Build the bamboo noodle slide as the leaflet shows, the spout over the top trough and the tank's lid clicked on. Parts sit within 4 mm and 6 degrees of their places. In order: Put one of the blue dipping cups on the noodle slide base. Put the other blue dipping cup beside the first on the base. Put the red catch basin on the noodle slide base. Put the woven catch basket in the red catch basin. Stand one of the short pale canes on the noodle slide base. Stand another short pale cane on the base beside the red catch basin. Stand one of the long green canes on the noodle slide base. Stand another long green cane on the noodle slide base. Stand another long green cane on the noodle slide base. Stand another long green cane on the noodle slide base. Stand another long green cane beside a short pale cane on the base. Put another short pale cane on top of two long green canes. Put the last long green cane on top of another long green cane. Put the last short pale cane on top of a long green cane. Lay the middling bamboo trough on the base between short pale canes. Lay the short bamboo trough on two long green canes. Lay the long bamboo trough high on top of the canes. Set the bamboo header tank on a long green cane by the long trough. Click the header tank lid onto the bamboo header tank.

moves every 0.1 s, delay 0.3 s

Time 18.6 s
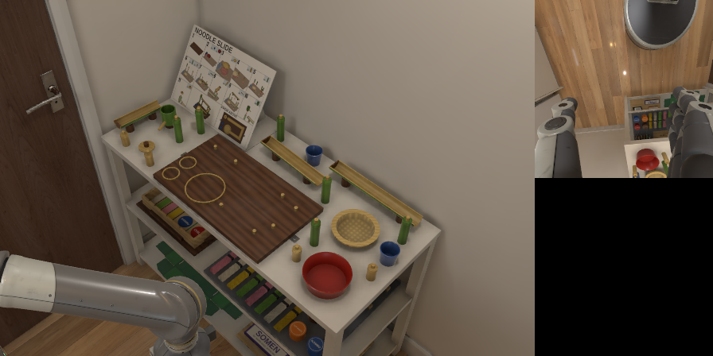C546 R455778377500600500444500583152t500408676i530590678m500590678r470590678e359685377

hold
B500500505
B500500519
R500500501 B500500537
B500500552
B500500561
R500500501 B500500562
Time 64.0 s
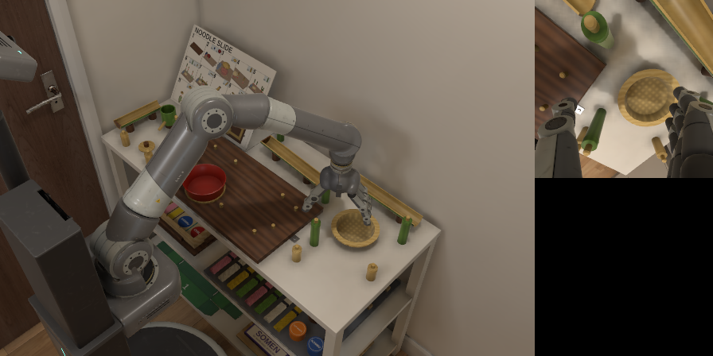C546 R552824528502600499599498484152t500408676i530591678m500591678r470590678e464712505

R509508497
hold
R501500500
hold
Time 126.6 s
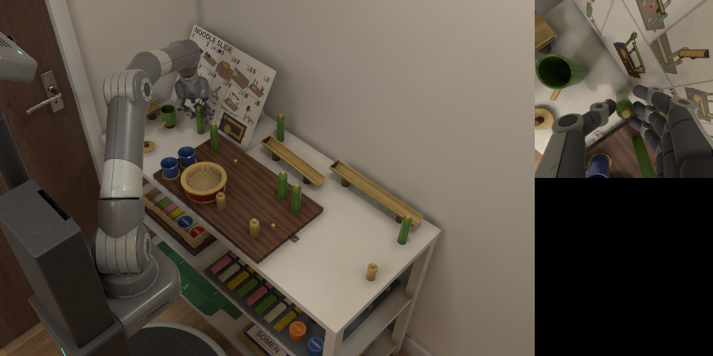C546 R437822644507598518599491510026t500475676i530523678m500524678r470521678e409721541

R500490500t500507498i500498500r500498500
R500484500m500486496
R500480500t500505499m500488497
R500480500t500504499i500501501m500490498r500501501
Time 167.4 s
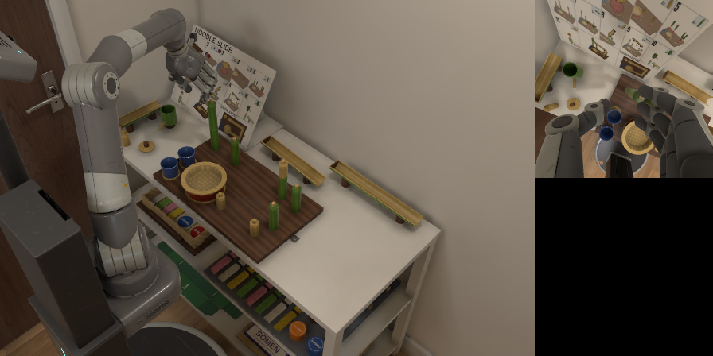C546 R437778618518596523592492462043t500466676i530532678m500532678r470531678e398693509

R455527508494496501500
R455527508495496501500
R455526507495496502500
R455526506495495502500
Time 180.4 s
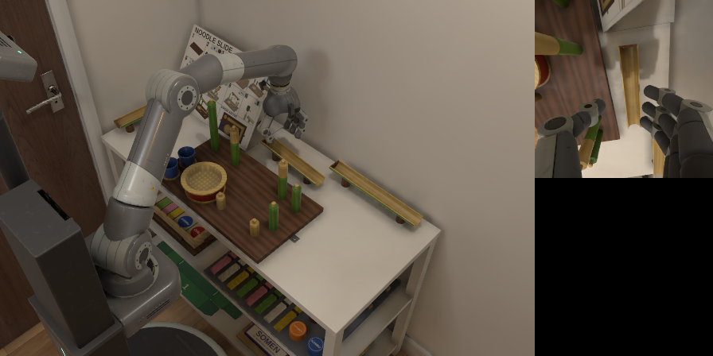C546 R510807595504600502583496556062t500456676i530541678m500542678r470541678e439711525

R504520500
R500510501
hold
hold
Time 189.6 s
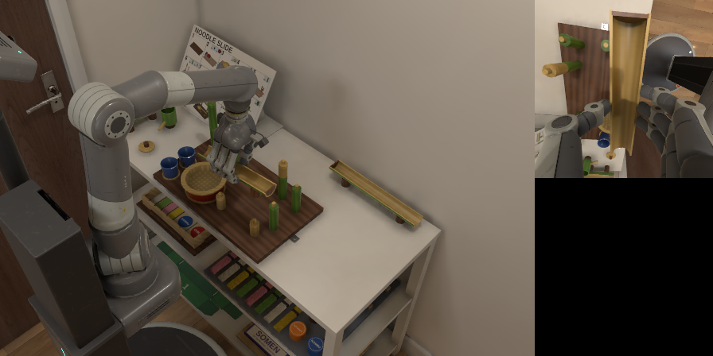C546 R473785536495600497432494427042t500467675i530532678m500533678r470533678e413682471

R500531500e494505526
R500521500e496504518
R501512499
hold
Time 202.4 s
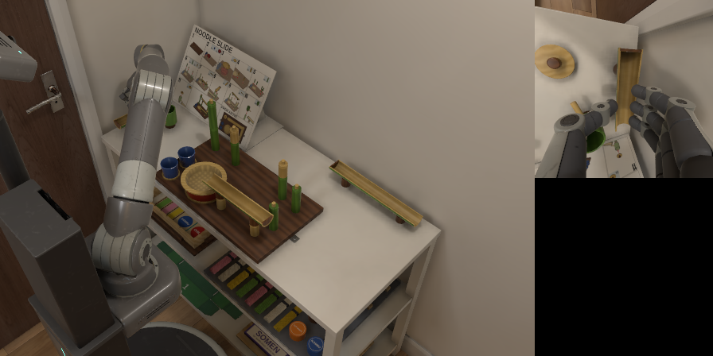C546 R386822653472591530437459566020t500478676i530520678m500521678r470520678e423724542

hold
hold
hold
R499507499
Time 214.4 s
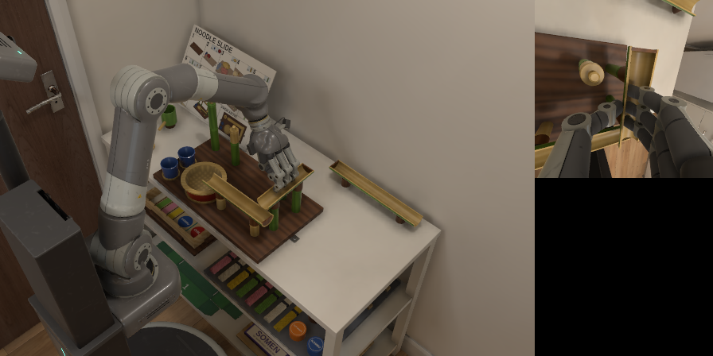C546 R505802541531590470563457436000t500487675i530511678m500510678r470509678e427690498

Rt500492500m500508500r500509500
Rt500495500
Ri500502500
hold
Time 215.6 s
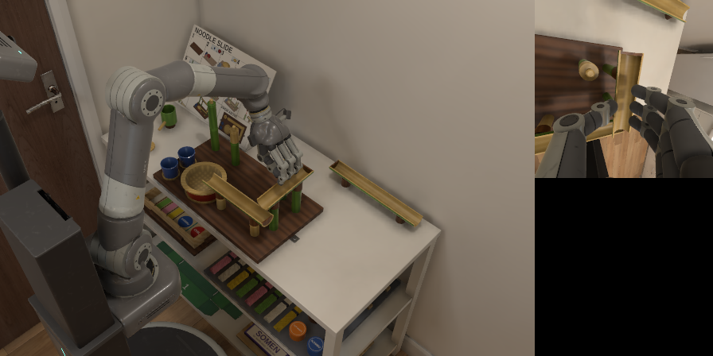C546 R507791541532590472567457439019t500477675i530520678m500520678r470520678e425688493

R528499505500482501500
R528501505500481500500
R528502505500481500500
R528502505501482500500
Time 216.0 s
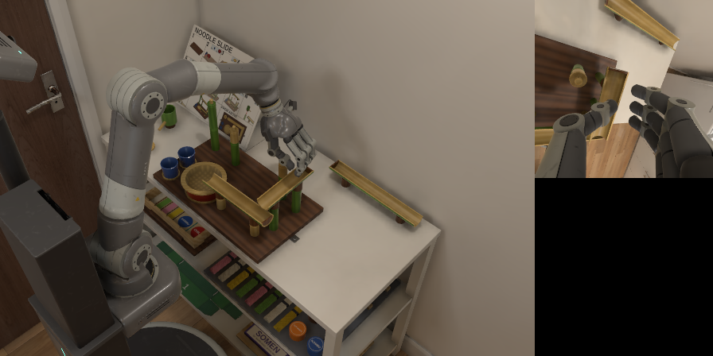C546 R517787543537590479578457455019t500477675i530520678m500520678r470521678e427688492

R529503505501482500500
R529503505501482500500
R528503504501482500500
R529503504501481500500
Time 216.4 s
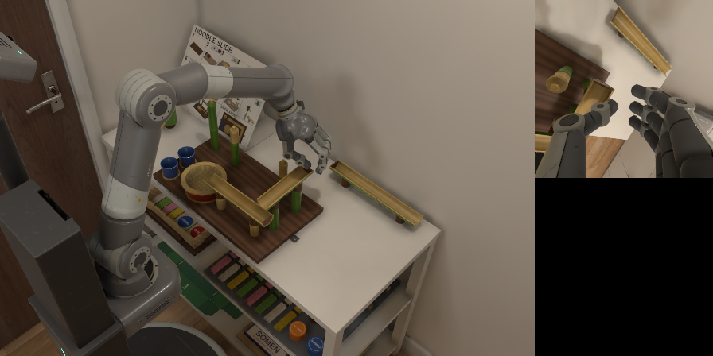C546 R532788545541591491589458482019t500477675i530520678m500520678r470521678e433690492

R529503505501481500500
R529503505500482500500
R528503504500482500500
R529503505501481500500
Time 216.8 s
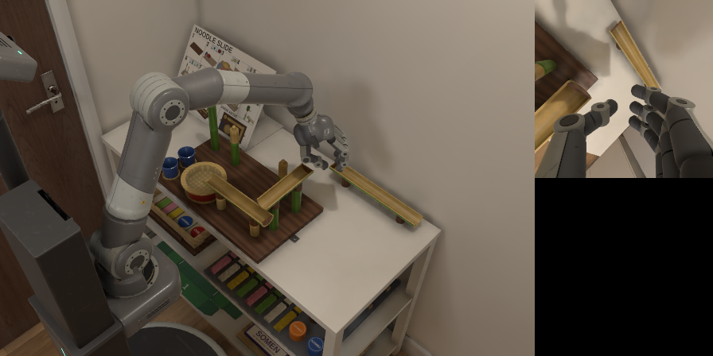C546 R543790547541591501591458504019t500477675i530520678m500520678r470521678e438691492

R529503505501481500500
R529503505501482500500
R529505505501482500500
R529508505500482500500
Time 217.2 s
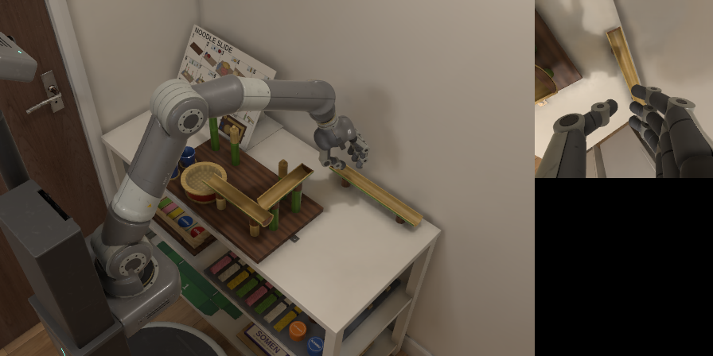C546 R557791550539591514585459533019t500477675i530520678m500520678r470521678e451696490

R528513504500482500500
R525518505500484500500
R519527503501488500500
R511539502501493500500
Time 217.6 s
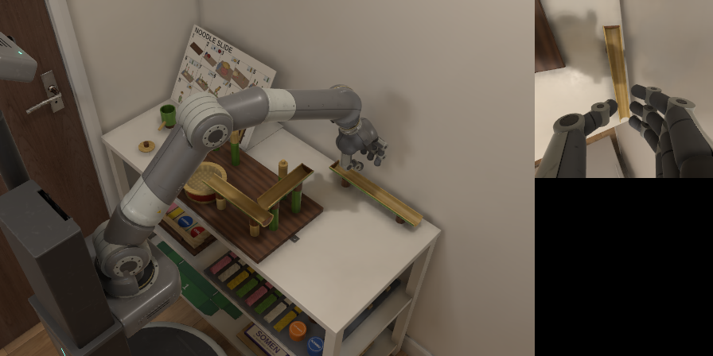C546 R568794552534591522575460552019t500477675i530520678m500520678r470521678e461702488

R505545501
R501543501500499499500
R499535500
R499526499
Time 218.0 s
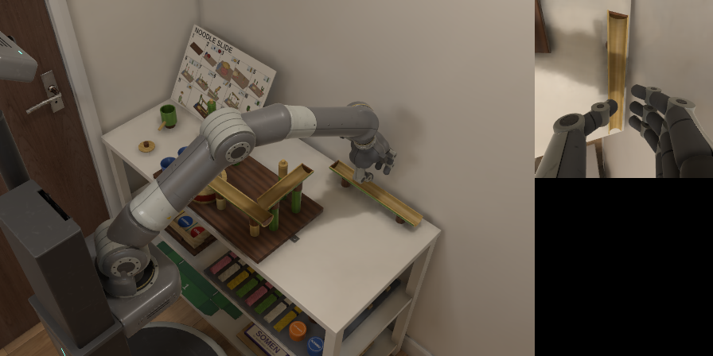C546 R575808553529592528567460563019t500477675i530520678m500520678r470521678e473712487

R500516499
hold
R500500500
hold
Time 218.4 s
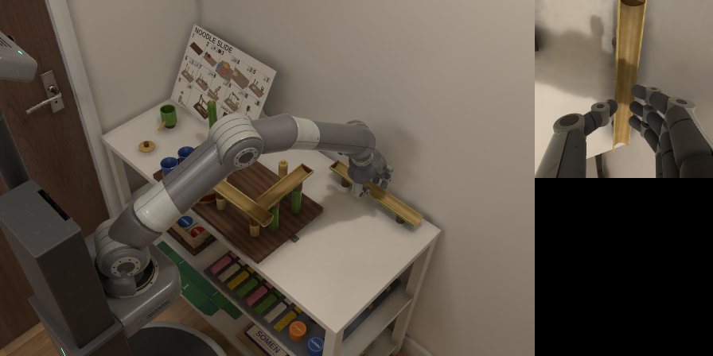C546 R575822553529591528566460563019t500477675i530520678m500520678r470521678e477717488

hold
R500507499
R500515498
R500518499
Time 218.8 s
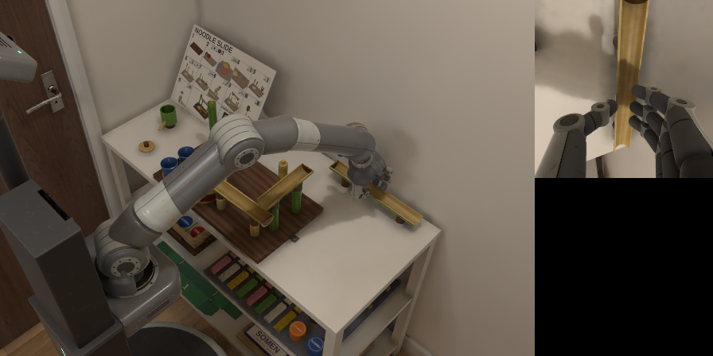C546 R575823553530591528566459563019t500477675i530520678m500520678r470521678e478717488

R500516500
R500513500
R500510500
R500506500
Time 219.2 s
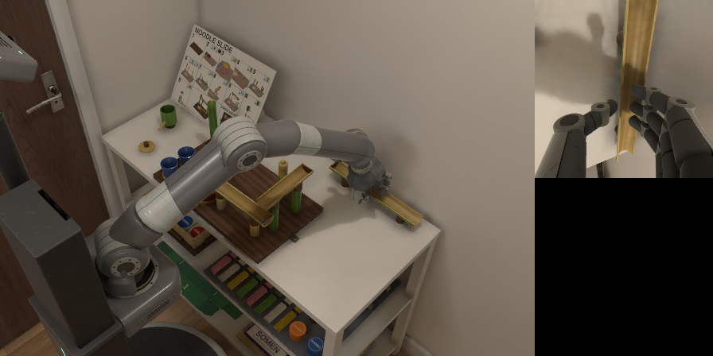C546 R575829553530591528566459563019t500477675i530520678m500520678r470521678e480720489

R499502500
hold
hold
Rt500503500i500496500m500496500r500496500
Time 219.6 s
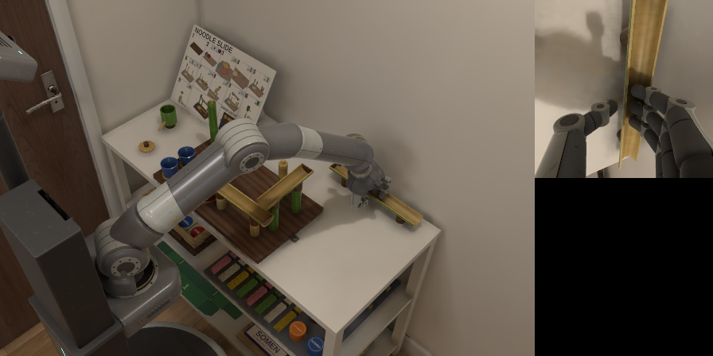C546 R575832553530591528566459563019t500477675i530520678m500520678r470521678e481721489

Rt500504500i500495500r500495500
Rm500496500
Rt500504500i500495500m500495500r500495500
Rt500504500i500495500r500495500
Ri500495500m500495500r500495500
Rt500504500i500495500m500495500r500495500
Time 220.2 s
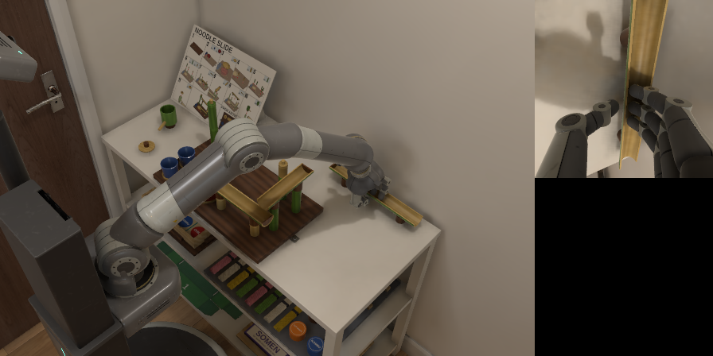C546 R575832553530591528566459563012t500481675i530516678m500516678r470516678e481721489

Rt500504501i500501500m500495500r500495500
Ri500501500m500495500r500495500
Rt500499500i500499500m500499500r500499500
Rt500507496i500494498m500496498r500496498
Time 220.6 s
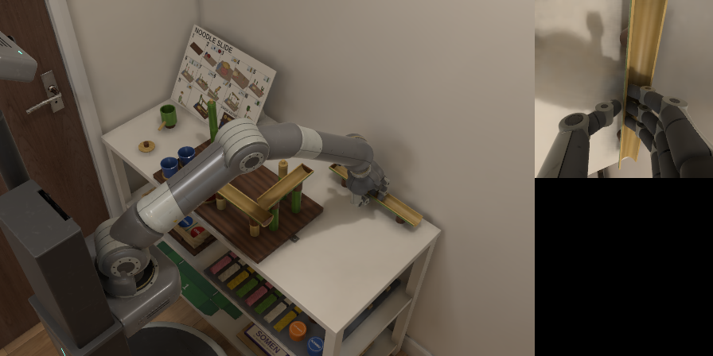C546 R575832553530591528566459563003t500485675i530511678m500511678r470510678e481721489

Rt500516492i500489496m500492496r500492496
R500500500t500521489i500488495m500489495r500489495
R500495500
R500489500t500520490m500489495r500489495
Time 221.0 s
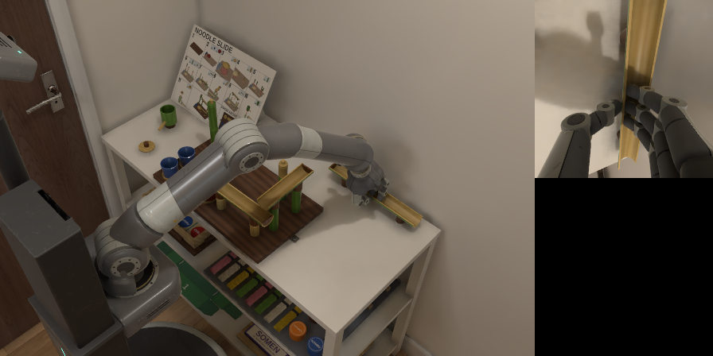C546 R575832553530591528566459563000t500486675i530510678m500509678r470508678e481721489

R500483500i500489496
R500480500
R500480500
R500484500
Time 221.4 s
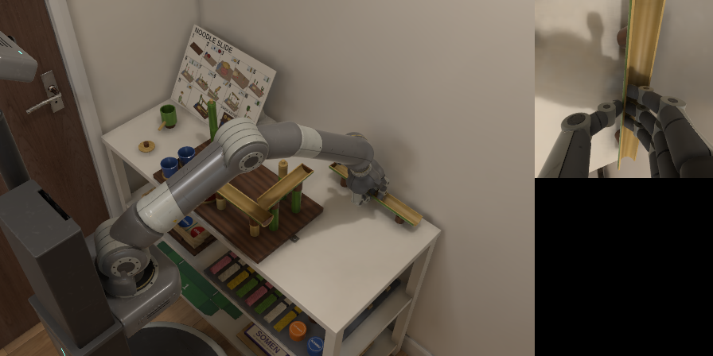C546 R575830553530591528566459563000t500488674i530509677m500508678r470508678e480720489

R500491500
hold
hold
R497488501
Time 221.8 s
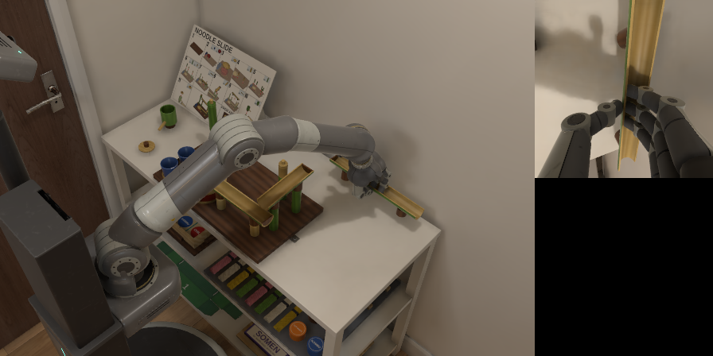C546 R575822553530591528566459563000t500488674i530509678m500508678r470508678e477717488

R491477502
R479469504501500500500
R468469507
R460469509
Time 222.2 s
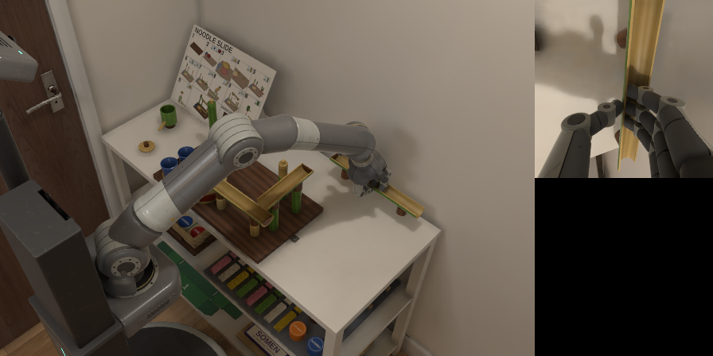C546 R575820553530591528566459563000t500488674i530509678m500508678r470508678e477716488

R455472510500500499500
R453475510501500499500
R451477511
R451478511
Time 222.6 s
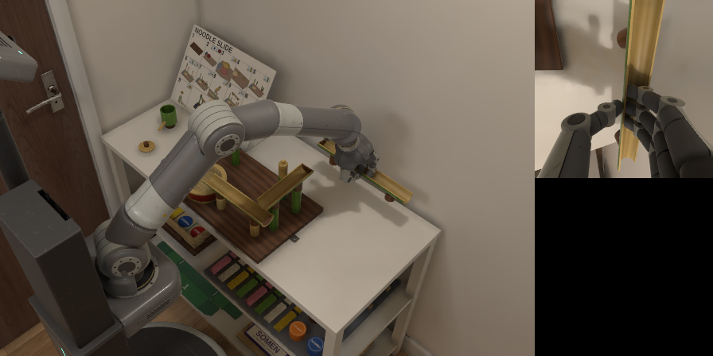C546 R562807556530591529566458563000t500488674i530509678m500508678r470508678e465705486

R451479511500500500500
R451479511501500500500
R451479511
R452479511500500500500
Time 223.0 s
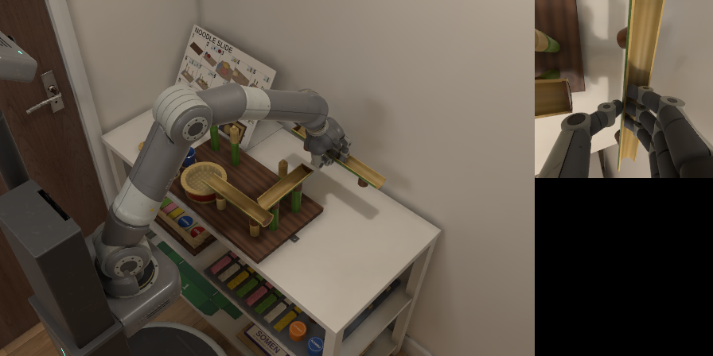C546 R539795562532590530565457562000t500488674i530509678m500508678r470508678e444691484

R452479511
R451480511501500500500t500519491i500488495
R450482511
R450486511501499500500
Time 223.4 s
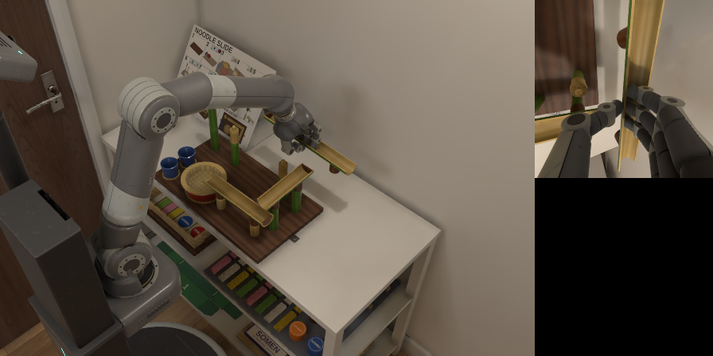C546 R517786567533589531565455562000t500488674i530509678m500508678r470508678e429685480

R453491511
R461500508500500500500
R471508506
R484514504500500500500
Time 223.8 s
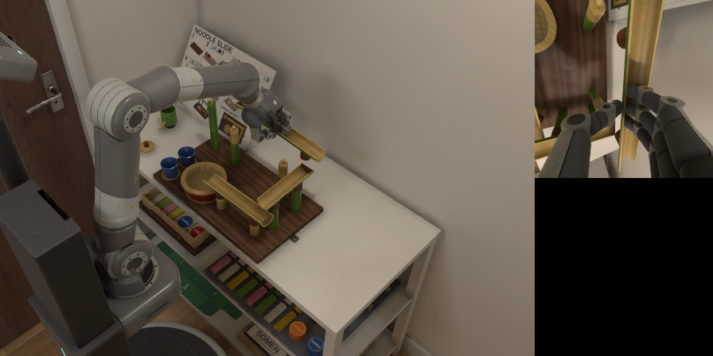C546 R498779571533589532564454561000t500487675i530509678m500508678r470508678e419683476

R494513502
R499508500
R500503500
hold
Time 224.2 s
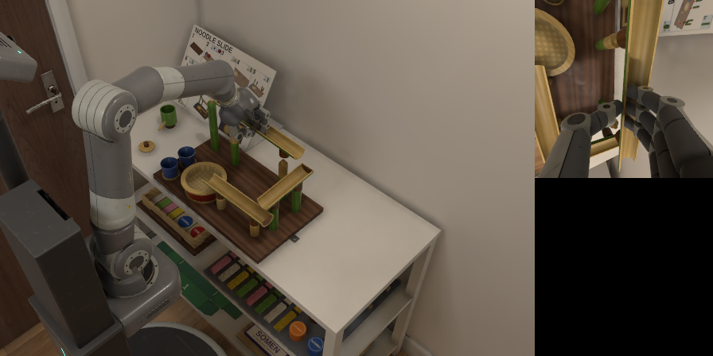C546 R485783575534588532564453561000t500487675i530509678m500508678r470508678e415682475

hold
hold
R501501499
R501504499501500500500
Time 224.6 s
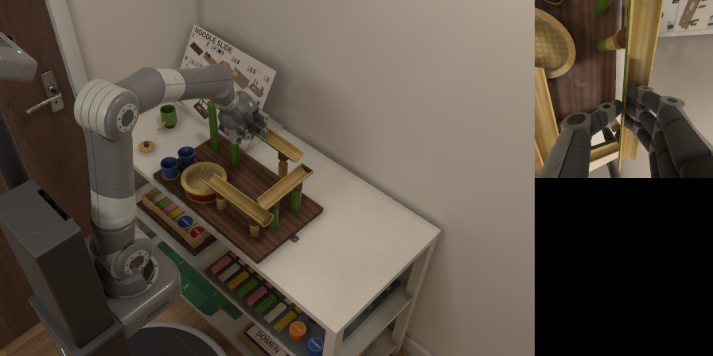C546 R485784575534588532564453561000t500487675i530509678m500508678r470508678e415683475

R501505499
R500505499
R500505500
R500505500
R500503500
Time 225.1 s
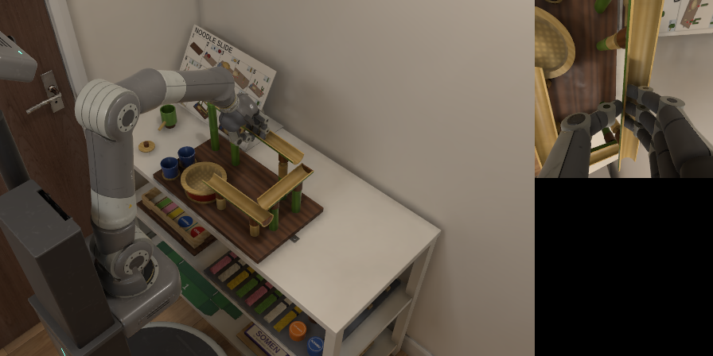C546 R485786574534588533564453561000t500487675i530509678m500508678r470508678e416683475

hold
hold
R500502500
R500504500
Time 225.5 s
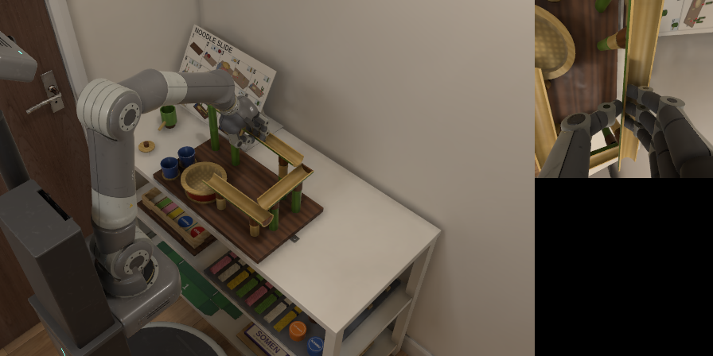C546 R485788574534588533564453561000t500487675i530509678m500508678r470508678e416683476

R500505499
R500505499
hold
hold
hold
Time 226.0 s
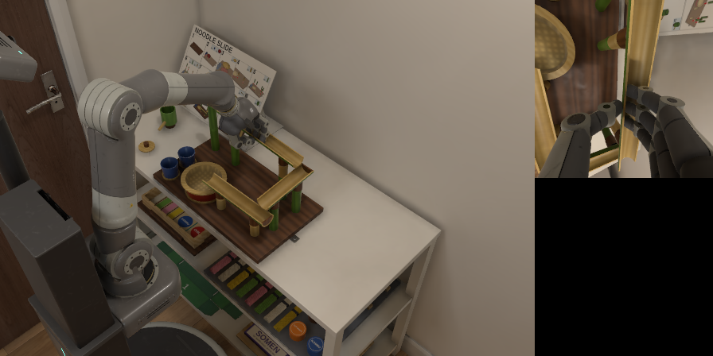C546 R485789574534588533564453561000t500487675i530509678m500508678r470508678e417683476

Rt500514494i500491496m500491497r500492497
Rt500505498i500497499m500497499r500497499
Rt500499500i500501500m500501500r500501500
Rt500498500i500502500m500502500r500502500
Rt500497500i500503500m500503500r500503500
Rt500496500i500504500m500504500r500504500
Rt500490501i500511500m500510500r500510500
Rt500493501i500509500
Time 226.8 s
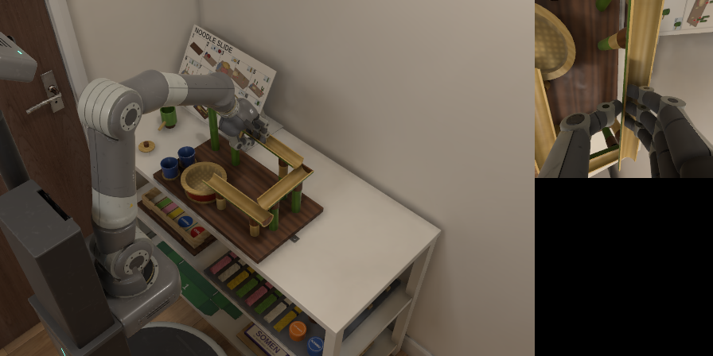C546 R485790574534588533564453561001t500486675i530510678m500510678r470510678e417683476

Ri500506500m500506500
Rt500499500
R500499500
R500494500
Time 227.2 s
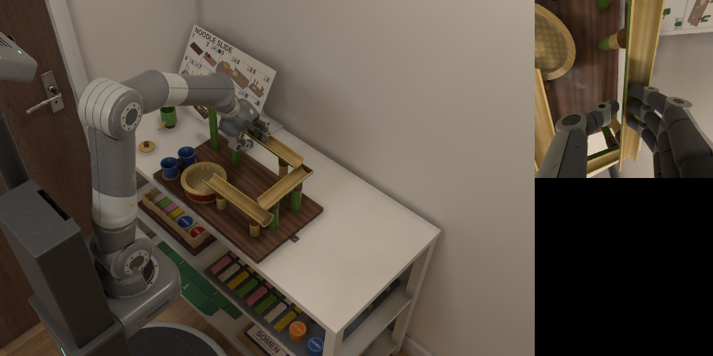C546 R485790574534588533564453561018t500478676i530520678m500519678r470519678e417683476

R500487500
R500481500
R500479500
R500486500
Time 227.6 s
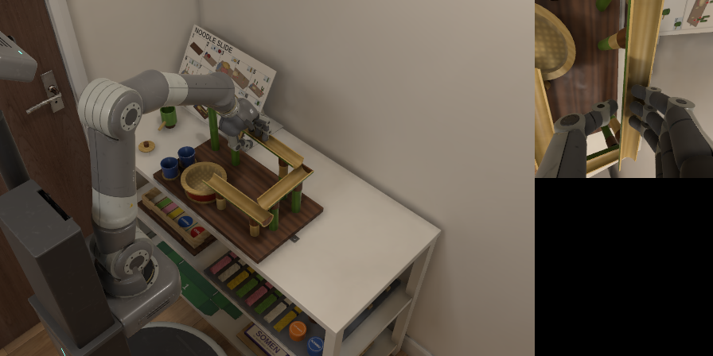C546 R485788574534588533564453561019t500478676i530521678m500520678r470520678e416683475

hold
hold
hold
R495491505500501500500t500495500i500504500m500504500r500504500
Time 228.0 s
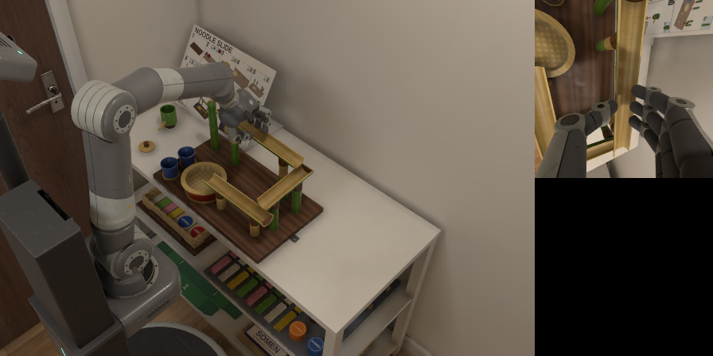C546 R485781574534588533564453561019t500478676i530521678m500520678r470521678e414682474

R489484512499503501500t500487500i500512500m500513500r500512500
R479485521498505503500t500479500i500519500m500519500r500519500
R471491530498506505500t500478500i500520500m500520500r500520500
R465496536498507506500i500516500m500516500r500516500
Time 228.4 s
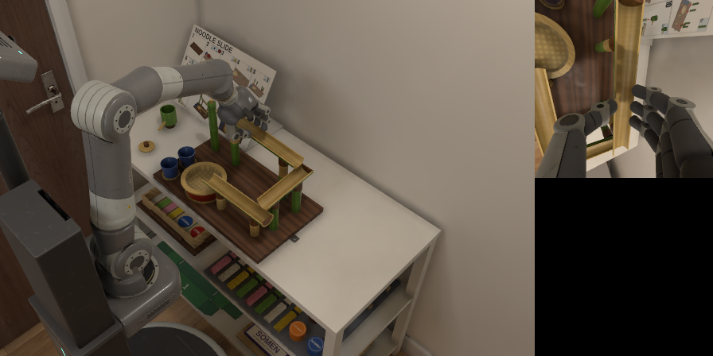C546 R483778577534589532566453559027t500474676i530524678m500524678r470524678e414682474

R462499538498507506500
R462502538498507506500
R462503539499507507500
R462504539499507507500
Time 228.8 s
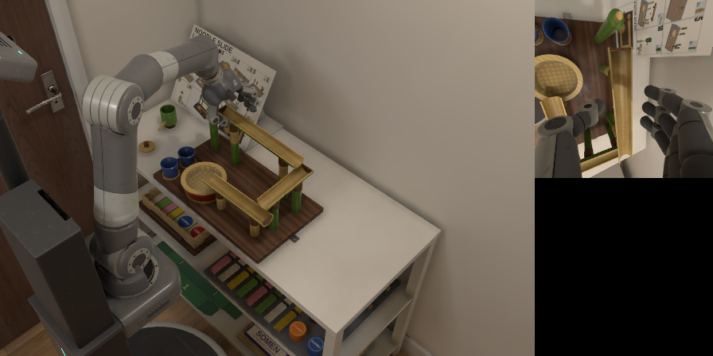C546 R469775591529592526575461554068t500454676i530545678m500545678r470545678e419684483

R463504538499507506500t500499500
R463503538499507506500
R462503538500507507500e506518537
R462504539500507507500
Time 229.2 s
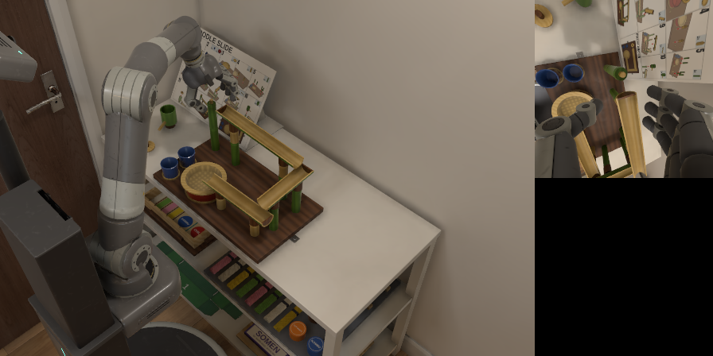C546 R454777607523595521583469546071t500452676i530546678m500546678r470546678e422688495

R463504538500507507500
R462503538500506506500
R462503538501506506500
R463505538501507507500
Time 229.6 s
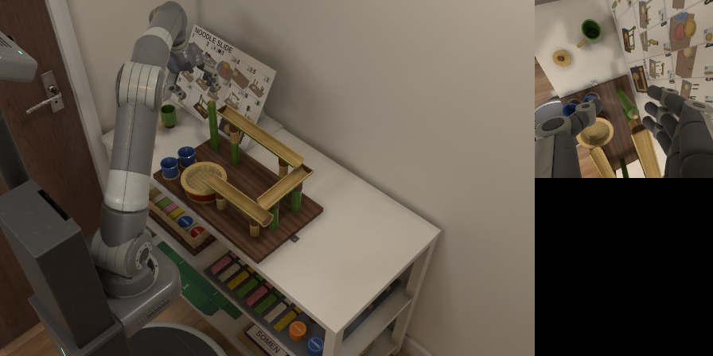C546 R436779626515597517591480536071t500452676i530546678m500546678r470546678e424699516

R463508537501507507500
R464513536501506506500
R468519533502505505500
R477527524502504504500
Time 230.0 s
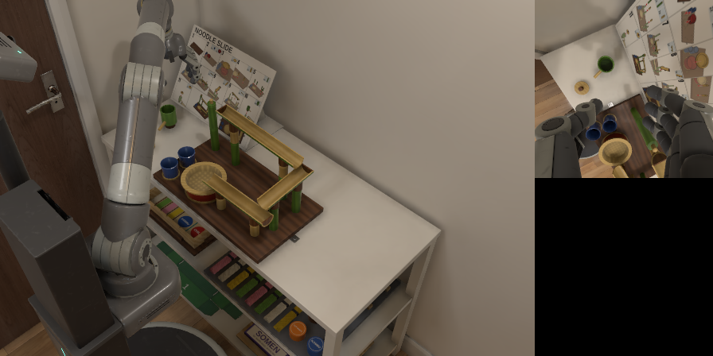C546 R419781643507598516596489526071t500452676i530546678m500546678r470546678e420712533

R487533514501502503500
R495540506
R499547502
R501547500501500500500e510505502
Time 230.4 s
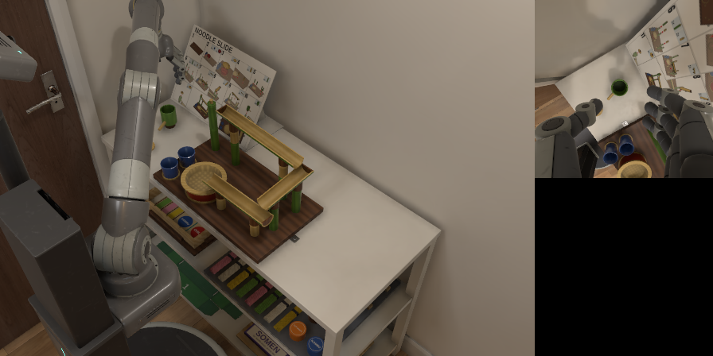C546 R408792654502599517598495520071t500452676i530546678m500546678r470546678e415725544

R500540500e510506503
R501530499e506505502
R500520499
R500509500
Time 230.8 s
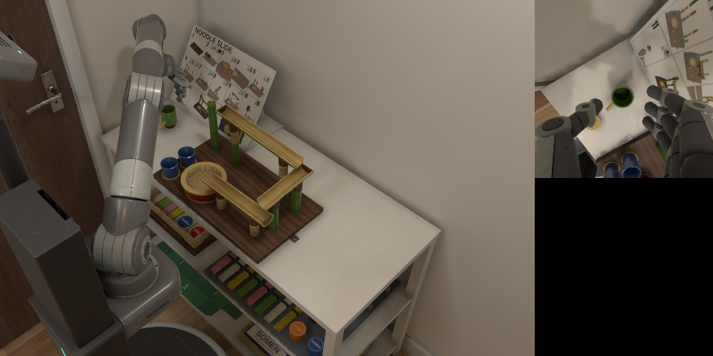C546 R408810655502598517598495520071t500452676i530546678m500546678r470546678e417727545

R501502500
hold
hold
R500509499
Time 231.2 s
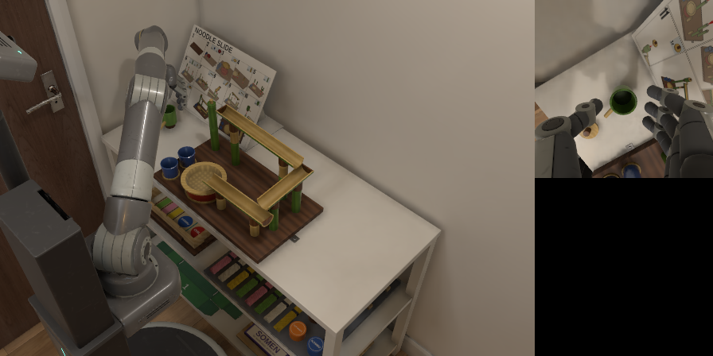C546 R408818654502598518598495520071t500452676i530546678m500546678r470546678e419729546

R500518499500501500500
R501521500
R500518500
R500515499
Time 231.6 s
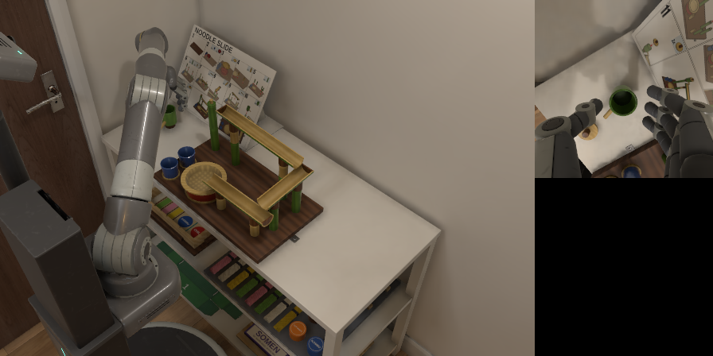C546 R408820654502598518598495519071t500452676i530546678m500546678r470546678e419730546

R500511500
R500506500
hold
hold
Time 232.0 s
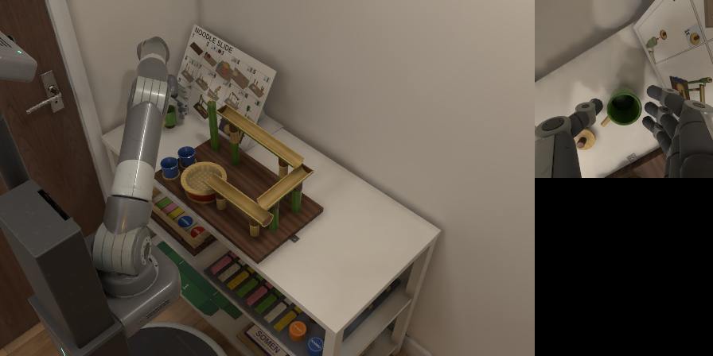C546 R408828654502598517598495519071t500452676i530546678m500546678r470546678e419733548

hold
Rt500508500i500491500m500492500r500492500
Rt500512500i500488500m500488500r500488500
Rt500512500i500488500m500488500r500488500
Rt500503500i500498500m500498500r500498500
Rt500509498i500496499m500496499r500496499
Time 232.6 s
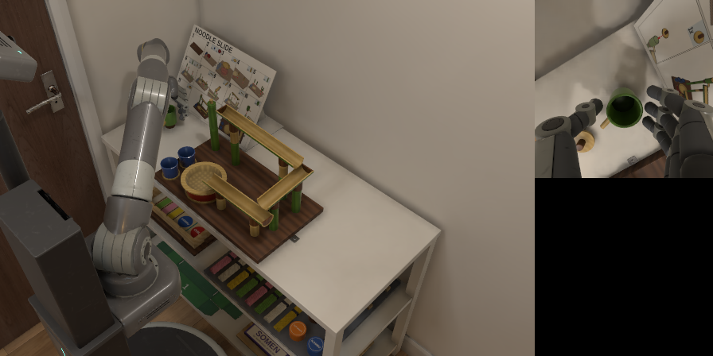C546 R408829654502598518598495519065t500455676i530542678m500543678r470543678e419733548

Rt500516496i500493498m500491498r500493498
R501497500t500519495i500490498m500488498r500490498
R500492500t500518495i500491498m500485497r500491498
R500486500t500514496i500494499m500482496r500494499
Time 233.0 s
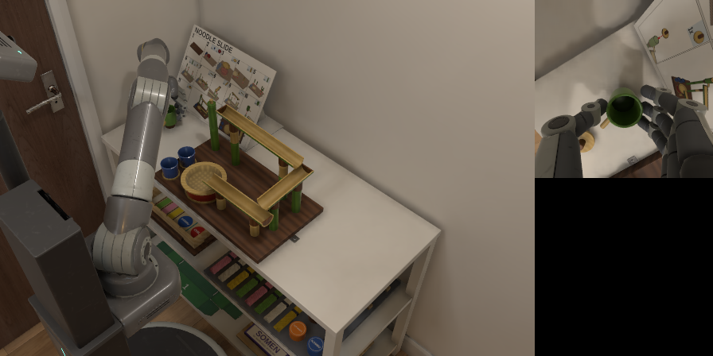C546 R408829654502598518598495519051t500463675i530535678m500537678r470535678e419733548

R500482500t500511498i500496500m500485497r500498500
R500480499t500508499i500498500m500486498r500501501
R500482499t500506499i500500501m500488498r500502501
R500488500t500504499i500502500m500489498r500503501
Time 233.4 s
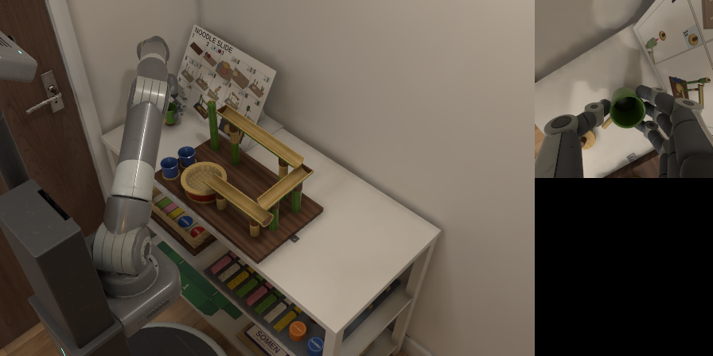C546 R408826654502598518598495519049t500468675i530527676m500540679r470526676e419732547

R500494501t500503500i500503501m500490499r500503501
Rt500502500m500491499r500503501
R500500499t500502500r500503501
Rt500502499i500501500r500502500
